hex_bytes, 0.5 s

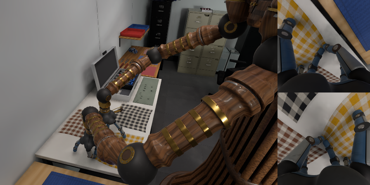R -163 799 777, 0 100 0, -21 -1 -98, 0, tips 0 -10 180, 120 0 175, 0 9 180, -119 0 176. L -198 800 612, 0 100 0, -21 0 -98, 0, tips 0 9 180, 118 0 175, 0 -9 179, -119 0 175. Base. Camera 1640, 3 53 85, 100 -6 0

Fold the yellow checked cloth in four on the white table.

86280467A800800800FF68008008007E08008128008008008108007FD8637FB66B800800800FFF800800800800800800800800800811800802800800800
